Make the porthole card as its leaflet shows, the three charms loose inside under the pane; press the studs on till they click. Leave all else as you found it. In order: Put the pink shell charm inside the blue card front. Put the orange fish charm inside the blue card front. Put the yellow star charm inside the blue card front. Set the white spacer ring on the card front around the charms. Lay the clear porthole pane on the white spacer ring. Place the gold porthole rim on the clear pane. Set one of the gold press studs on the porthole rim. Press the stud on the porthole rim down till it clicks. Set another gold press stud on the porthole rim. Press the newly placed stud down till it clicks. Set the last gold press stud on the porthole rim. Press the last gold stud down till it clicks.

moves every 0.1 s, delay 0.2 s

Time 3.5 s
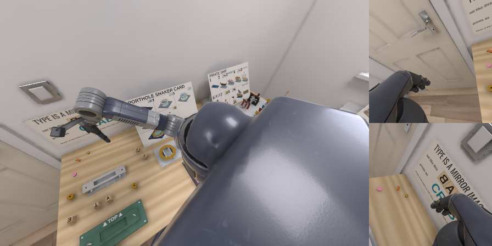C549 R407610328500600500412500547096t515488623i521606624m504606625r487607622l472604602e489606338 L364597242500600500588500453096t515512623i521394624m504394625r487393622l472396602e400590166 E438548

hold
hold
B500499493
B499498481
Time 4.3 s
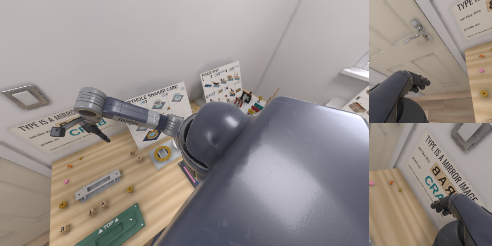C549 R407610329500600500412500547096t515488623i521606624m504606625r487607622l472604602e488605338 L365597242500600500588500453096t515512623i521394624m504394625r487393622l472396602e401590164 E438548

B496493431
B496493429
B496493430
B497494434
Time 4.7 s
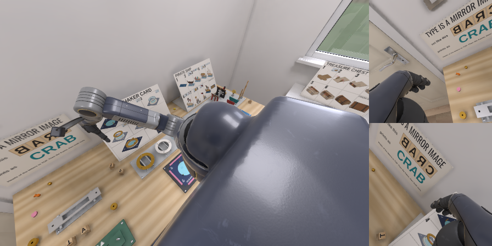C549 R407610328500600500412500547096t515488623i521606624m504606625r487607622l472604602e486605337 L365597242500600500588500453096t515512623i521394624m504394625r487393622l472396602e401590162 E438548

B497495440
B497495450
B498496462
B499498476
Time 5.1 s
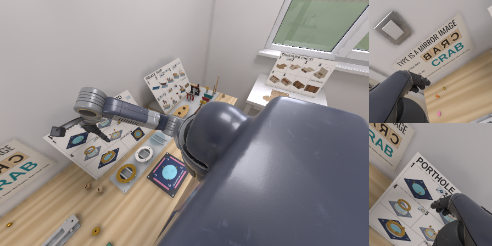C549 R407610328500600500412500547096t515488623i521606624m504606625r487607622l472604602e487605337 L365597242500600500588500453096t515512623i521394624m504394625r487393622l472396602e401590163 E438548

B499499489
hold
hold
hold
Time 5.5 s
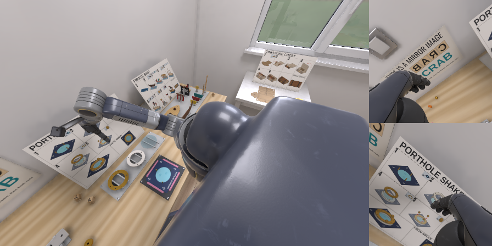C549 R407610328500600500412500547096t515488623i521606624m504606625r487607622l472604602e489605337 L365597242500600500588500453096t515512623i521394624m504394625r487393622l472396602e400590165 E438548

hold
hold
E506501
E526504
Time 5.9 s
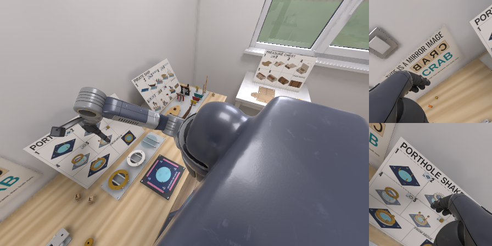C549 R407610328500600500412500547096t515488623i521606624m504606625r487607622l472604602e489605338 L365597242500600500588500453096t515512623i521394624m504394625r487393622l472396602e400590166 E438548

E556509
E590514
E618519
E635522
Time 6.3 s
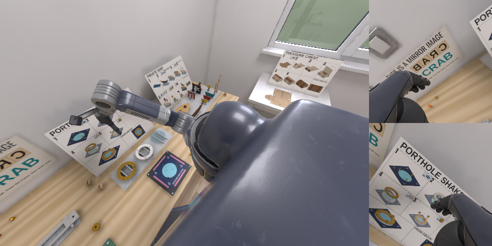C550 R422609341500600500419500559096t515488623i521606624m504606625r487607622l472604602e505605338 L368596262500600500581500441096t515512623i521394624m504394625r487393622l472396602e392589181 E446549

E640523
E632521
E612518
E581513
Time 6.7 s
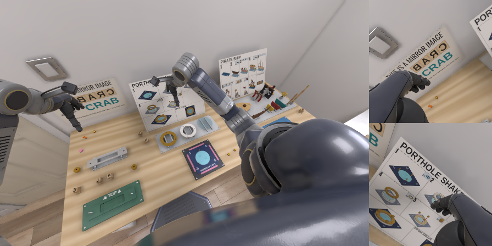C556 R496607367500600500465500594096t515488623i521606624m504606625r487607622l472604602e564603319 L407595330500600500535500406096t515512623i521394624m504394625r487393622l472396602e383587250 E480555

hold
hold
hold
hold
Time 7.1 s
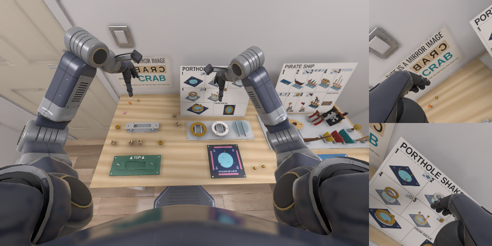C559 R542606361500600500498500600096t515488623i521606624m504606625r487607622l472604602e590602294 L445594357500600500502500400096t515512623i521394624m504394625r487393622l472396602e396586289 E499558

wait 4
Li499500500m500510500r500504501
Li497500500m500534493r500524499l501512505
Li495500500m501555471r501558481l504543504
Li495500500m502550457r502560455l507563481
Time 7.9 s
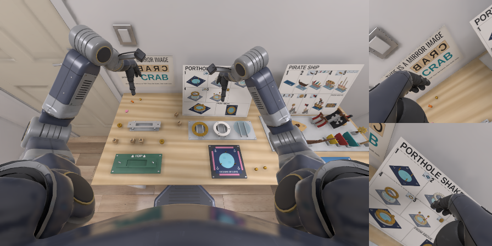C559 R543606361500600500499500600096t515488623i521606624m504606625r487607622l472604602e590602293 L447593358500600500501500400096t515512623i521394624m504399625r488395622l472396602e396586290 E500558

Lm502528461r503540449l506551456
Ll503524456
Lm500502492l501502474
Lm500501494l500500494
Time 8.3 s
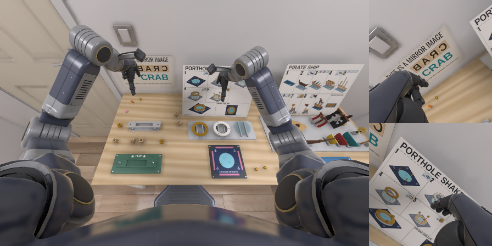C559 R543606361500600500499500600096t515488623i521606624m504606625r487607622l472604602e590602293 L447593358500600500501500400072t515512623i515395624m506455582r490460576l479462576e396586290 E500558

Lr500499496l500499497
Lr500500498l500500498
Lr500500498
R502500498 L499501499t500496501i500510502r500500499
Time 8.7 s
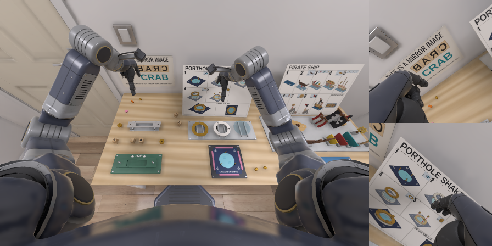C559 R543606361500600500499500600096t515488623i521606624m504606625r487607622l472604602e590602293 L447593358500600500501500400072t515512623i515395624m506457575r490460567l479461561e396586290 E500558

R510502495 L494508501t500488501i500517499
R521505490500499500500 L488517503500499500500t500489501i500516497
R533509485500498500500 L480527506t500488499i500512490
R543512481500498500500 L475535508500498500500t500490494i501512484
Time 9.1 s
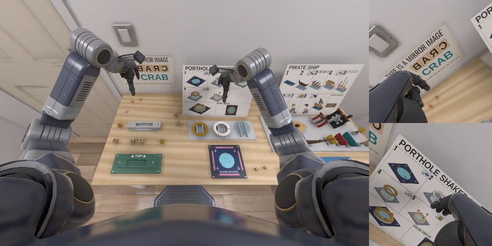C559 R547607359500600500499500600096t515488623i521606624m504606625r487607622l472604602e591603291 L445596358500600500501500400057t515505624i515408625m506457574r490460566l479461560e396587289 E500558

R549513479500497500500e515517459 L471540510500497500500t500488488i501511487e497521477
R552514478500497500500e513515458 L469542510501497500500t500488484i501510492e498520477
R552514478500497500500e508514459 L468543511501497500500t501489487i500503498e500519478
R552514478500496500500 L468544511500497501500t501491494
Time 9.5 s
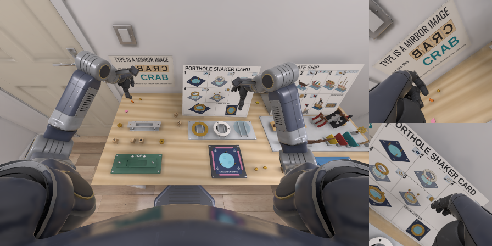C559 R566613352500600500495500600096t515488623i521606624m504606625r487607622l472604602e597610276 L433612363500600499504499400035t516490616i516424609m506457574r490460566l479461560e395596281 E500558

R552514478500496500500 L468544511500497501500t499499500i500503499m500500499l500500499
R552515478500497500500 L468544511501497500500t500498499i500502500m500499500l500499500
R552515477499497500500 L468544511501497500500
R553514477499496500500e504501477 L468543510501497500500t501495497i501503499m500500499r500499498l500500499e504507494
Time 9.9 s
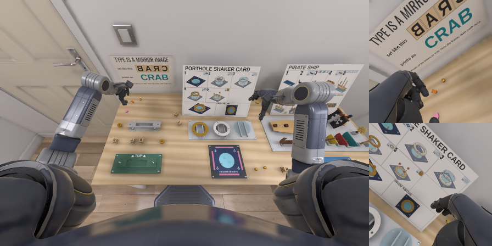C559 R589619342499600500490500599096t515488623i521606624m504606625r487607622l472604602e599616259 L419632368500600499509499400024t516481608i517427607m506457574r490460566l479461559e396604272 E500558

R552514478500496499500e505498480 L470541510t500500499i500501500m500500501r500499500l501500500e503504498
R552514478500497499500e505497484 L474538509501498501500t500499500i500503500m500500499r500500499l500500499e504504501
R549514479500498500500e506496488 L482532506i499499501m500500501r500500501l500500501
R545515481500498500500 L489523503i500501500
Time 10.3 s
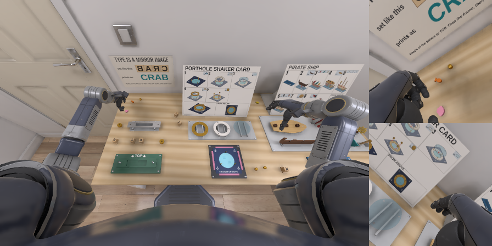C559 R613626333500600500484500599096t515488623i521606624m504606625r487607622l472604602e600618248 L405652373500600499512499401021t516479606i517430607m506456574r490459565l479461559e397608270 E500558

R534515485 L495511501t501499500i500498500
R521513490500499499500
R509508495
hold
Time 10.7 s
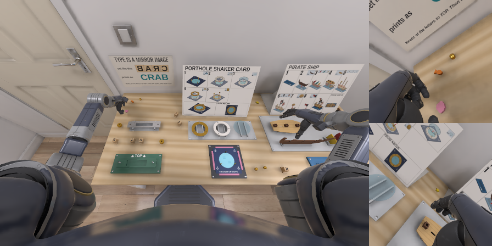C559 R630633326499600500482500598096t515488623i521606624m504606625r487607622l472604602e601616243 L401660374500600500513500401020t517478606i517429607m506456574r490460566l478461560e399609270 E500558

hold
hold
hold
hold
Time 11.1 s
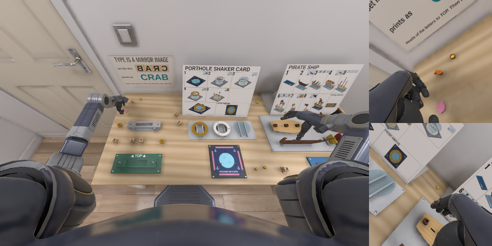C559 R631634325500600500481500598096t515488623i521606624m504606625r487607622l472604602e601616243 L401660374500600500513500401020t517478606i517428608m506456574r490460566l478461560e399609270 E500558

R500499498
L500499499
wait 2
L501511501500494500500
L501522504500488500500
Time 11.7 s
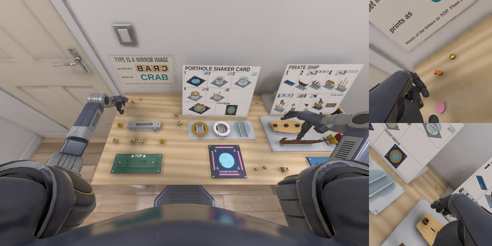C559 R631634325500600500481500598096t515488623i521606624m504606625r487607622l472604602e601616243 L401660374500600500513500401020t517478606i517428608m506456574r490460566l478461560e399609270 E500558

L501525503500491500500
L500521501500496500500
L500513499500498500500
hold
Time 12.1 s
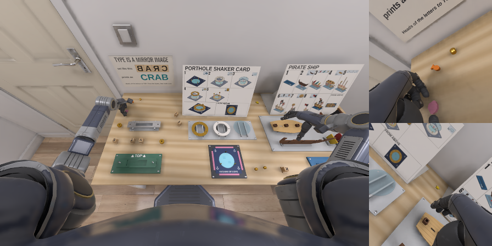C559 R631634325500600500481500598096t515488623i521606624m504606625r487607622l472604602e601616243 L401669376500600500525500403020t517478606i517428608m506456574r490460566l478461560e402612272 E500558

R499499500 Lt500500501
hold
Li500499502
L500503498i499499502
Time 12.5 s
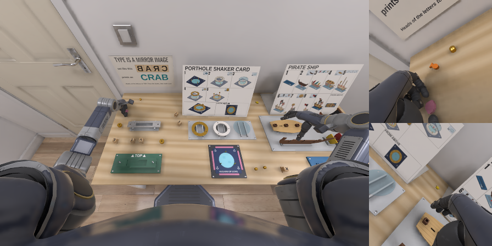C559 R631634325500600500481500598096t515488623i521606624m504606625r487607622l472604602e601616243 L401670376500600500526500403020t517477606i517429606m506456574r490460566l478461560e403612273 E500558

L500501498
Lt499501501i499499502
hold
Lt500501500
hold
Lt501496500i500504501
Lt501495500i501505501
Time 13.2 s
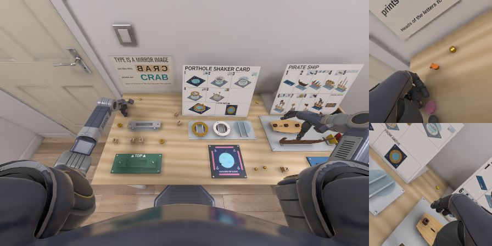C559 R631634325500600500481500598096t515488623i521606624m504606625r487607622l472604602e601616243 L402670376500600500526500403020t516478607i517429608m506456574r490460566l478461560e403612272 E500558

Li501505500
Li500505500
Li500505500
Lt500498500
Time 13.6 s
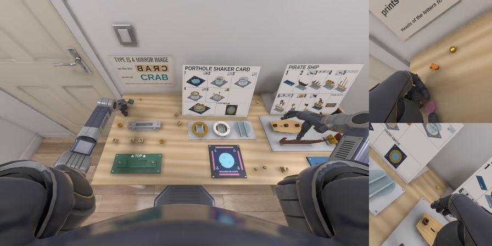C559 R631634325500600500481500598096t515488623i521606624m504606625r487607622l472604602e601616243 L402670376500600500526500403014t517474607i518433607m506456574r490460566l478461560e403612272 E500558

Lt500497500i500504501
Lt500496500i500504501
Lt500496500i500504501
Lt500499500i500501500
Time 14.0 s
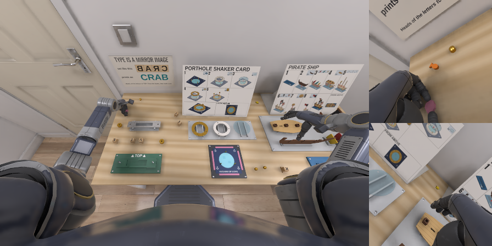C559 R631634325500600500481500598096t515488623i521606624m504606625r487607622l472604602e601616243 L402670376500600500526500403009t517471606i518438607m506456574r490460566l478461560e403612272 E500558

L499502498t500499499i500502499m500500499r500500499l501500499
Lt501496498i501504498m500500497r500500497l501500497
Lt501495497i501506497
L499498498m500500497r500500497
L500493498t500494498i501507498m500500497r500500497l501500497
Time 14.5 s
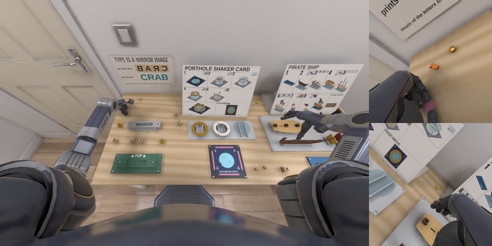C559 R631634325500600500481500598096t515488623i521606624m504606625r487607622l472604602e601616243 L402670376500600500526500403007t518470606i518439607m506456572r490460564l479461558e403612272 E500558

L500482499500501500500m500500497
L503473498500503500500i501507497m500500497r500500497e491492499
L519472489500507500500m500500497r500500497l500500498
L538477480500511500500
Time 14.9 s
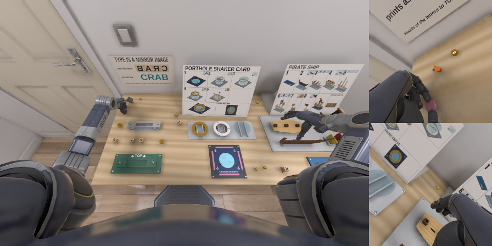C559 R631634325500600500481500598096t515488623i521606624m504606625r487607622l472604602e601616243 L402664376500600500525500403007t518469607i518439608m506456569r491460561l480461555e403612272 E500558

L549484475500514500500t500494497m500500497r499499497l500500498
L553489473500516499500e504509485
L555492472499517499500e504508487
L555493471499518499500m500499498r500499499l500499499e505508490
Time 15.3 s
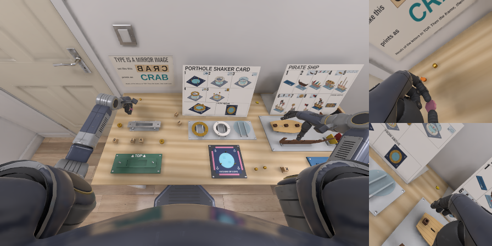C559 R631634325500600500481500598096t515488623i521606624m504606625r487607622l472604602e601616243 L419656367499600500507501400007t518469607i518439608m506456565r490459558l479461553e402614266 E500558

L555493471499519500500e505506493
L555493472500520500500e504504497
L555493472500520499500r500498499l500499499e504503500
L554493471499521499500e504501504
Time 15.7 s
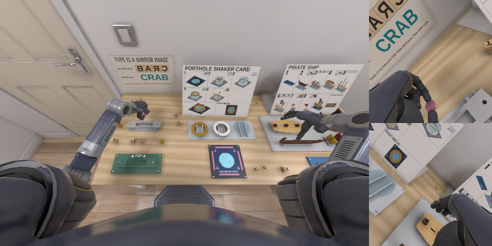C559 R631634325500600500481500598096t515488623i521606624m504606625r487607622l472604602e601616243 L443652355499600500480500402007t518469607i518439608m506455563r490459557l479460552e404617261 E500558

L555493472499522499500e504500509
L555494472500521500500e504499513
L554496472500521500500
L554498472500522499500
